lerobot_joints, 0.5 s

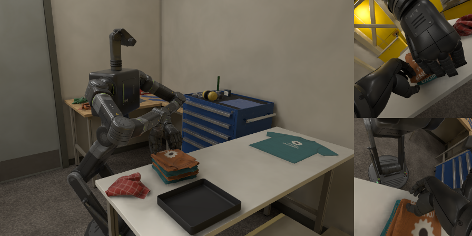R joints 65 39 -88 124 79 -76 -44, 264 -92 881, 19 -25 -95, -58 75 -31, 29, tips 15 25 124, 21 68 125, 4 68 125, -13 68 122, -27 71 109. L joints 53 40 -94 130 2 -56 66, 338 -3 882, 23 -21 -95, -70 64 -31, 28, tips 15 -26 125, 21 -68 125, 4 -69 125, -13 -69 122, -28 -71 109. Torso joints 342. Base. Camera 805 -1325 1482, -30 91 -29, 95 32 2
{"right_j1.pos": 65.4, "right_j2.pos": 39.0, "right_j3.pos": -87.9, "right_j4.pos": 124.4, "right_j5.pos": 79.1, "right_j6.pos": -75.8, "right_j7.pos": -44.2, "right_grip.pos": 30, "right_thumb_x.pos": 15.0, "right_thumb_y.pos": 24.6, "right_thumb_z.pos": 124.4, "right_index_x.pos": 21.2, "right_index_y.pos": 68.2, "right_index_z.pos": 125.1, "right_middle_x.pos": 4.1, "right_middle_y.pos": 68.3, "right_middle_z.pos": 125.3, "right_ring_x.pos": -12.8, "right_ring_y.pos": 68.4, "right_ring_z.pos": 121.8, "right_little_x.pos": -27.4, "right_little_y.pos": 70.9, "right_little_z.pos": 109.3, "left_j1.pos": 53.2, "left_j2.pos": 39.7, "left_j3.pos": -93.6, "left_j4.pos": 129.6, "left_j5.pos": 1.8, "left_j6.pos": -56.3, "left_j7.pos": 65.7, "left_grip.pos": 29, "left_thumb_x.pos": 14.6, "left_thumb_y.pos": -25.7, "left_thumb_z.pos": 124.7, "left_index_x.pos": 20.6, "left_index_y.pos": -68.3, "left_index_z.pos": 125.3, "left_middle_x.pos": 3.9, "left_middle_y.pos": -68.9, "left_middle_z.pos": 125.1, "left_ring_x.pos": -12.6, "left_ring_y.pos": -68.5, "left_ring_z.pos": 121.7, "left_little_x.pos": -27.9, "left_little_y.pos": -70.5, "left_little_z.pos": 109.3, "t1.pos": 341.6, "forward.pos": 0.0, "left.pos": 0.0, "turn_left.pos": 0.0}

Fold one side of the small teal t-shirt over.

{"right_j1.pos": 64.1, "right_j2.pos": 37.3, "right_j3.pos": -87.6, "right_j4.pos": 126.3, "right_j5.pos": 78.7, "right_j6.pos": -74.6, "right_j7.pos": -41.2, "right_grip.pos": 31, "right_thumb_x.pos": 15.3, "right_thumb_y.pos": 24.9, "right_thumb_z.pos": 124.4, "right_index_x.pos": 21.2, "right_index_y.pos": 69.3, "right_index_z.pos": 125.1, "right_middle_x.pos": 4.1, "right_middle_y.pos": 69.3, "right_middle_z.pos": 125.3, "right_ring_x.pos": -12.8, "right_ring_y.pos": 69.4, "right_ring_z.pos": 121.8, "right_little_x.pos": -27.4, "right_little_y.pos": 71.5, "right_little_z.pos": 109.4, "left_j1.pos": 53.1, "left_j2.pos": 42.8, "left_j3.pos": -94.3, "left_j4.pos": 133.9, "left_j5.pos": 3.5, "left_j6.pos": -58.6, "left_j7.pos": 64.7, "left_grip.pos": 31, "left_thumb_x.pos": 14.7, "left_thumb_y.pos": -25.0, "left_thumb_z.pos": 124.7, "left_index_x.pos": 21.0, "left_index_y.pos": -68.7, "left_index_z.pos": 125.3, "left_middle_x.pos": 3.9, "left_middle_y.pos": -69.8, "left_middle_z.pos": 125.1, "left_ring_x.pos": -12.6, "left_ring_y.pos": -68.9, "left_ring_z.pos": 121.7, "left_little_x.pos": -27.8, "left_little_y.pos": -70.7, "left_little_z.pos": 109.3, "t1.pos": 341.6, "forward.pos": 0.1, "left.pos": 0.1, "turn_left.pos": 0.0}
